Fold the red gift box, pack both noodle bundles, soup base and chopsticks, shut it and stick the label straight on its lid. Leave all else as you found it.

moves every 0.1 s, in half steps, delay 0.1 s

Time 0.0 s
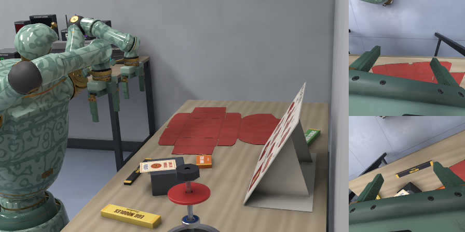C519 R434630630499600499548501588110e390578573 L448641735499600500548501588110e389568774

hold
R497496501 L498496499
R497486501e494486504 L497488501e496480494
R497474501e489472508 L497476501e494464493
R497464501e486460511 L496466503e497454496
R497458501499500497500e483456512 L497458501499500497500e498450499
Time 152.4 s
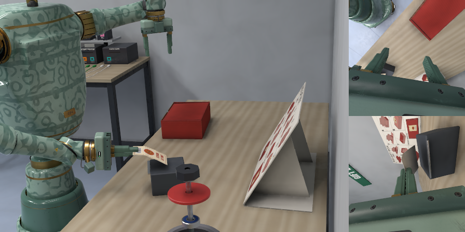C519 R461647590599511507489599499000e361603544 L479589684500600500596500529076e472552754

hold
hold
R480474486517504521500 L508520464500510500460
R459450474533508542500 L519544427500520500460
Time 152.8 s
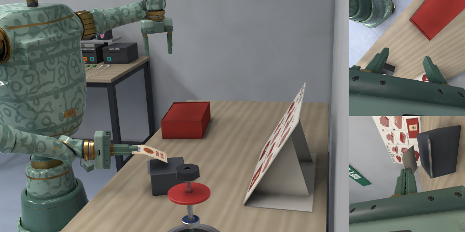C519 R461646590599511507489599499000e361602544 L480590684500600500596500529076e472552754

R450438470540510550500e460402448 L521554408500524500460
R449438471541514553500e470394455 L521554410500524500460
R446438474539518554500e472396467 L522552413499526497500
R443438475537522553500e472400476 L522552413498526499500
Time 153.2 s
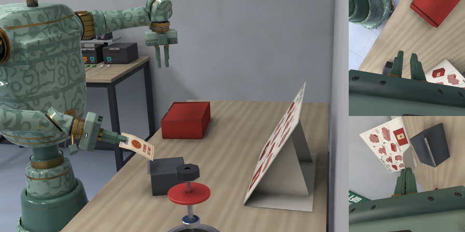C519 R452634583591541506459587527000e353584534 L484600667499600501599501513001e480559739

R445438472535526552500 L521552410498524499500
R445438472532530553500 L521554410498524499500
R443436471528532553500 L522554411499524497500
R440434472525536554500 L522554411499526497500
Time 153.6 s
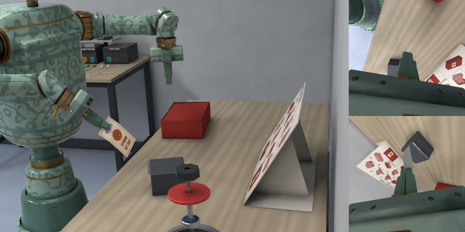C519 R441621577570571505439557556000e347565530 L488611649499600501600501495000e483568720

R440432472523538553500 L522554411498526499500
R441432470519540553500 L522554411498524499500
R441432470514542553500 L522552411499524497500
R440430472511544552500 L520548416499524497500
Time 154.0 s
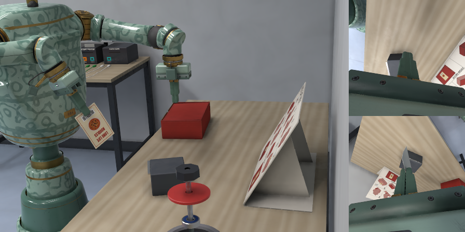C519 R429607570540592503443523579000e345552530 L493623630499600501597501477000e481577700

R441428470505546551500e518430513 L511530448
R445430472501542549500 L504512482498506499500
R464452483501528531500
hold
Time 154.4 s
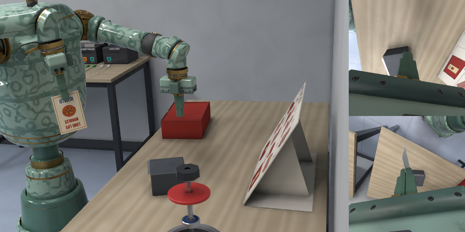C519 R416592564506600500467502594000e347539533 L496629618499600501594501466000e476580687

R497498496498502504500
hold
hold
hold
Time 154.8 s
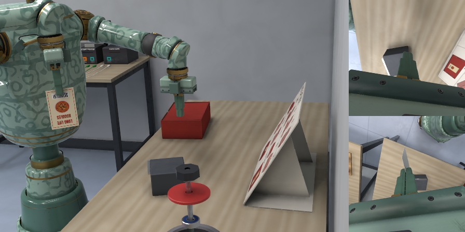C519 R415590563500600500471500596000e348537533 L496630618499600500594501466000e476580688

B499504501
B497510503
R500498504 B494518505
L499498506498500499500 B491525507
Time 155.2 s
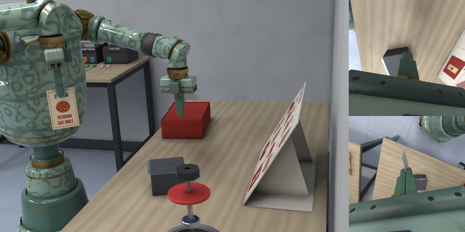C519 R415590564500600500471500596000e349537535 L496630620499600501594501466000e476580690

B489532508
B488538510
B486542511
B485546512
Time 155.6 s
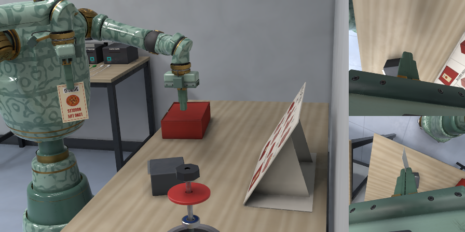C519 R420590580500600500469500595000e354537548 L499629637500600500595500468000e478580707

B484550513
B483553514
B482553514
B482553514
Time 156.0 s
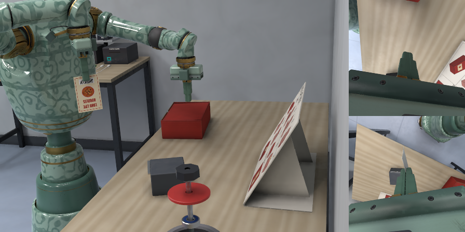C519 R427590604500600500465500594000e363537570 L504629664500600500596500472000e480581733

B482552514
B483550513
L500500500 B484547513
B486543512
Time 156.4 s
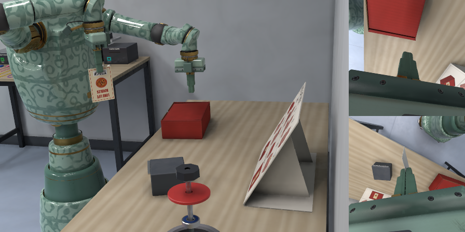C519 R434590630500600500461500592000e371537593 L508629693500600500597500476000e481581761

B488538510
B490532508
B491525507
B494518505
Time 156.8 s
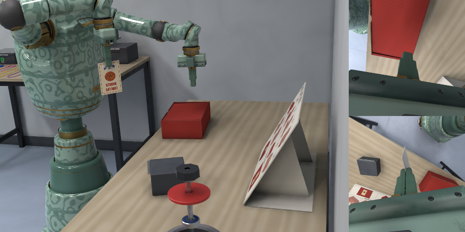C519 R438590649500600499458501591000e376537610 L511630715500600500598500479000e481581781

B496511503
hold
hold
hold
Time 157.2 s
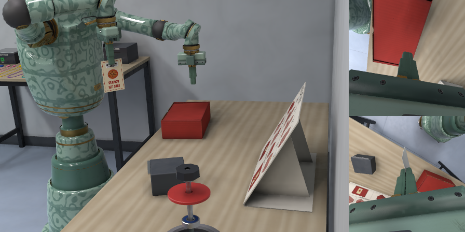C519 R439590656500600499457501591000e377537616 L511630722500600499598500480000e481581788

hold
hold
hold
hold
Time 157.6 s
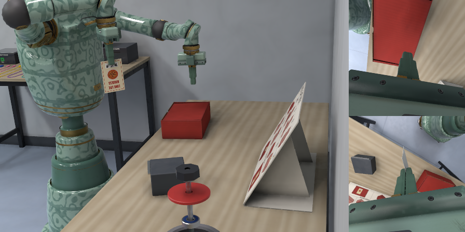C519 R439590655500600500457500591000e377537616 L511630722500600500598500480000e481581788

R524522529496490485500 L500498496
R548544558490478469500 L501498494
R559552572488474461500 L502500496
R559552572488474461500
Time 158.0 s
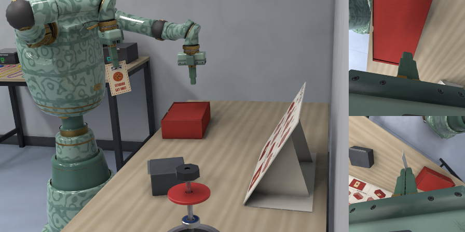C519 R444595661511599497451508587000e382539616 L511629721500600500598500480000e481580787

R558552574485474462500
R558550574485474462500
R558548574483476461500
R558548574480476462500
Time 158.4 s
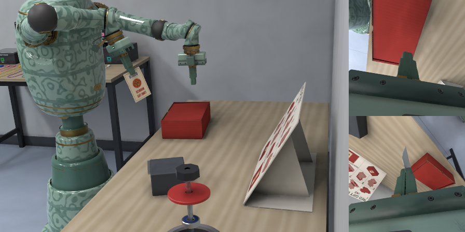C519 R456606676538592490441532574000e397543620 L511630721500600500598500480000e481580787

R558548574480476464500
R556548573478478463500
R555548575476480462500
R555546575475480464500
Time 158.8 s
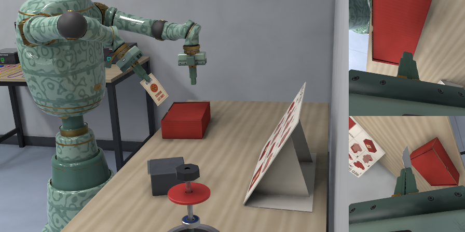C519 R469617691562577486442558557000e417552632 L511630721500600500598500480000e481580787

R555546575472482465500
R553546574472484465500
R553546574471486464500e552568600
R552546573471486464500e541566606
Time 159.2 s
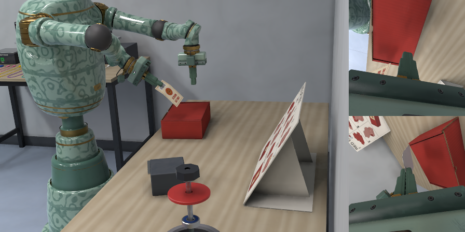C519 R481627706581555482453581536000e433566650 L511630721500600500598500480000e481580787

R551546575468488465500e529568607
R548548572469490468500
R537562557473492472500e494588582
R524570538481494480500e476596555
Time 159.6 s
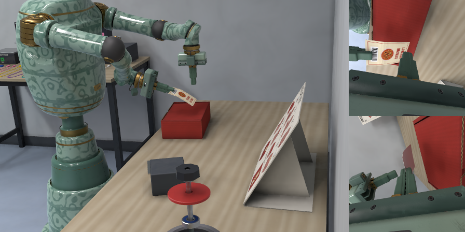C519 R492637721594529480473596513000e440580672 L511630721500600500598500480000e481580787

R509550518490498489500e479564530
R501518507495498496500e492524512
hold
R500500500
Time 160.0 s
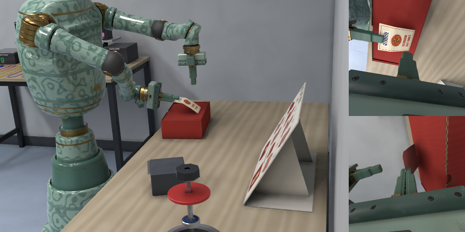C519 R495647727596517480483599503000e436593680 L511630721500600500598500480000e481580787

R497504501 L499502502
R488522506500498500500e487526500 L499526511
R481538513500496500500e474546499 L498552519
R482540509500496500500e474544499 L498570514
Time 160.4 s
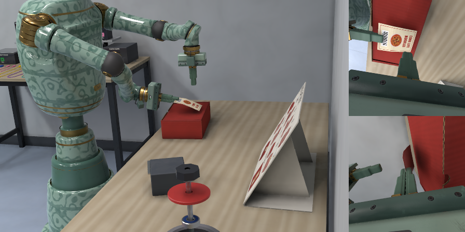C519 R494649727597517480483598503000e435595680 L511632722500600500598500480000e481582788

R489532504e481530502 L500576504
R496524500 L500580500
R497516501 L498576499501500498500
L499562502
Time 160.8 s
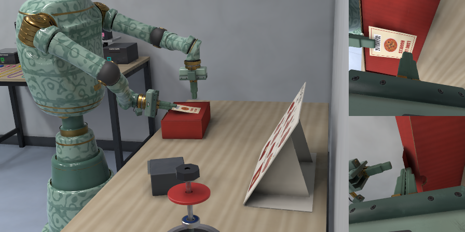C519 R492656728597517482483599503000e431603680 L511648723499600500598500480000e478590788

R497502501 L500546500
L498532499
L500522500
L499514502
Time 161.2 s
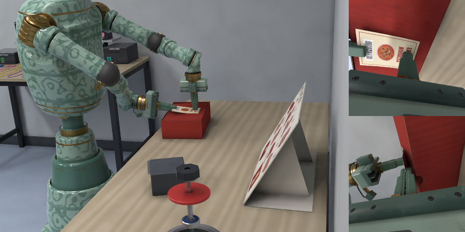C519 R492657728597517482483598503000e431603681 L511659723500600500598500480000e475595786

L499514502
hold
hold
R500496500500500500513
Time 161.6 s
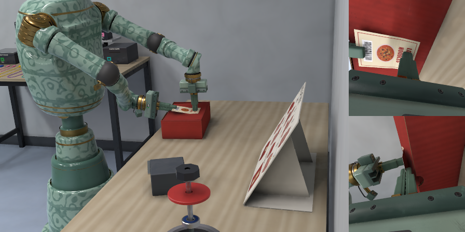C519 R492657728597517482483599503000e431603681 L511659723501600500598499480000e475595786

R497494501
R488492501
R476494504502500501500 L499512502
R456492508 L499502502
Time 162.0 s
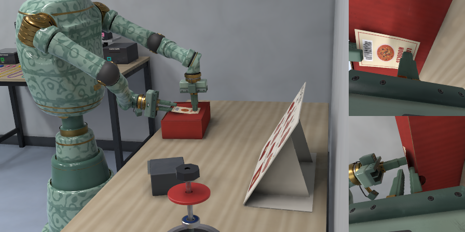C519 R491656728597517482483599502013e431603680 L511659723501600500598499480000e475595786

R450486503 L497490501
R447472481e486508460 L483480503
R448456455e487494434 L468476507
R456452430e484482417 L458494509
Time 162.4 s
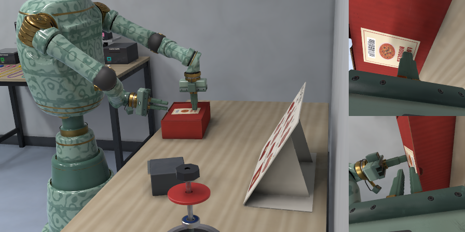C519 R481653728597518482482598503013e427606675 L510657723500600500598500480000e475595787

R465456415499500497537e481472409 L458512509
R470458408e479464410 L471520504
R471460407e476458411 L488522503
R471458407e472452414 L496516500
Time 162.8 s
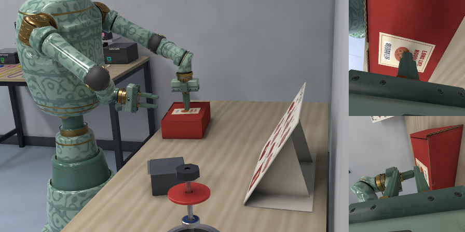C519 R473643712597518483482598503046e424601656 L502658725501600500598499480000e475597793

R474462415e473452423 L497512501
R484476446e480468453
R497492479
R502498496
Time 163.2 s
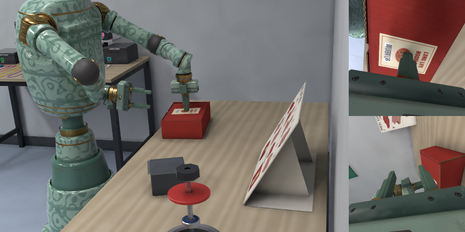C519 R467636695597518483483598503050e419591641 L502659725501600500598499480000e475598793

L497510501
L497502501
L495490502
L483482503
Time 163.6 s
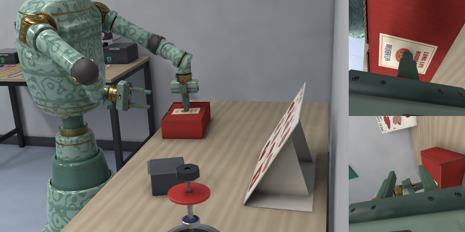C519 R467636695597517482483598503050e418591641 L502659725501600500598499480000e475598793

L471478506
L459494507
R500500500 L458510509
L471520506
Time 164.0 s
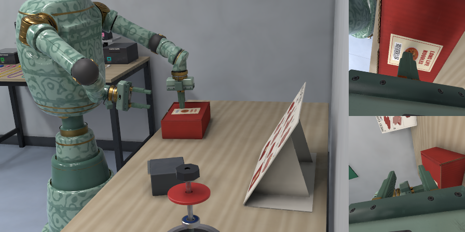C519 R467636695597517482483599503050e418591641 L496656726501600500598499480000e475598796

L488522503
L496516500
L497512501
hold
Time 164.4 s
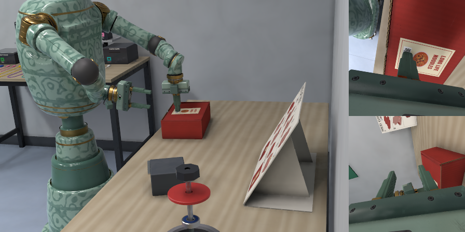C519 R467636695597517482483599503050e418591641 L493659727501600500598499480000e474600797

hold
hold
hold
R503500499
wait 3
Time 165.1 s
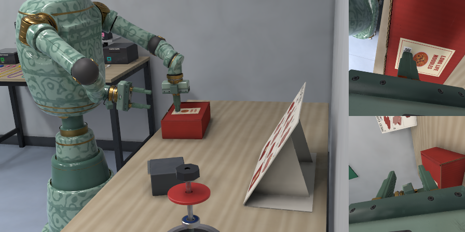C519 R468636695597517482483599503050e418591641 L493660727501600500598499480000e474600798

L497494501
L500472500501500503540
L514438498500500500540
L526412497500500500540
L532402498500500500526
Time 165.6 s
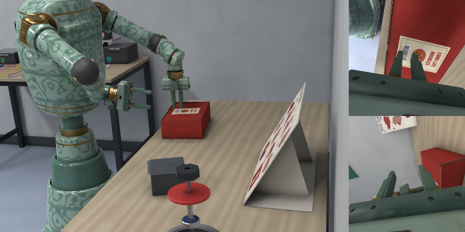C519 R468636695597517482483598503050e418591641 L494654727500600500598500480033e476596798

L534404498
L534404498
L530410497
L517442497
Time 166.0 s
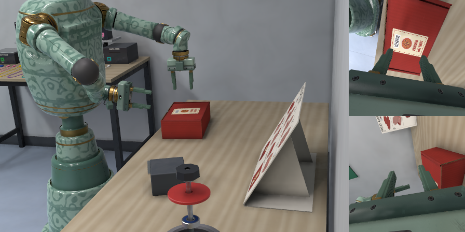C519 R468636695597517482483598503050e418591641 L501633727500600500598500480059e481584797

hold
hold
L499500502
hold
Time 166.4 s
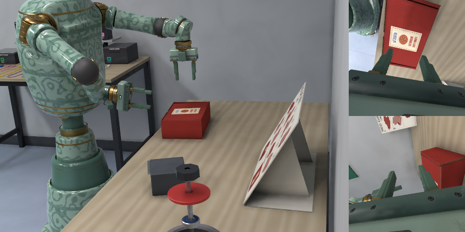C519 R468636695597517482483598503050e418591641 L503626726500600500598500480059e483579795

hold
hold
hold
hold
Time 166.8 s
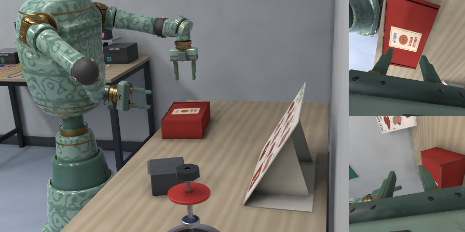C519 R468636695597517482483598503050e418591641 L503625726500600500598500480059e483579796

L500500500
hold
hold
hold
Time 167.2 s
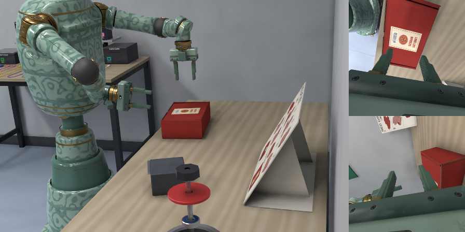C519 R468636695597517482483598503050e418591641 L503626726500600500598500480059e483579796

done
